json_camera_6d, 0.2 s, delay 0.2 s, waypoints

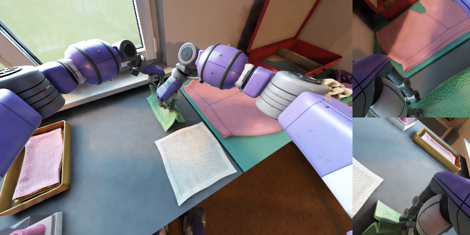R -33 -45 525, 0 57 82, -87 40 -27, 0, tips 14 35 125, 25 47 124, 6 50 126, -10 43 55. L -91 -156 606, 0 58 82, -87 40 -28, 0, tips 17 -30 123, 25 -45 124, 6 -44 123, -10 -43 56. Base. Head 0 55. Camera 494, 0 -57 -82
{"right": {"position": [-0.033, -0.045, 0.525], "rotation": [0.485, 0.721, -0.495, -0.874, 0.400, -0.275], "gripper": 0.000, "thumb": [0.014, 0.035, 0.125], "index": [0.025, 0.047, 0.124], "middle": [0.006, 0.050, 0.126], "ring": [-0.010, 0.043, 0.055]}, "left": {"position": [-0.091, -0.156, 0.606], "rotation": [0.485, 0.715, -0.504, -0.875, 0.396, -0.280], "gripper": 0.000, "thumb": [0.017, -0.030, 0.123], "index": [0.025, -0.045, 0.124], "middle": [0.006, -0.044, 0.123], "ring": [-0.010, -0.043, 0.056]}, "base": [0.000, 0.000, 0.000], "head": [-0.002, 0.961]}

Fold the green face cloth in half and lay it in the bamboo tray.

{"right": {"position": [-0.036, -0.050, 0.486], "rotation": [0.495, 0.714, -0.495, -0.869, 0.406, -0.283], "gripper": 0.000, "thumb": [0.019, 0.067, 0.110], "index": [0.019, 0.034, 0.119], "middle": [0.005, 0.036, 0.118], "ring": [-0.010, 0.043, 0.055]}, "left": {"position": [-0.090, -0.162, 0.568], "rotation": [0.495, 0.713, -0.497, -0.869, 0.407, -0.282], "gripper": 0.000, "thumb": [0.018, -0.056, 0.114], "index": [0.019, -0.035, 0.119], "middle": [0.004, -0.035, 0.117], "ring": [-0.010, -0.044, 0.056]}, "base": [0.000, 0.000, 0.000], "head": [-0.005, 0.960]}
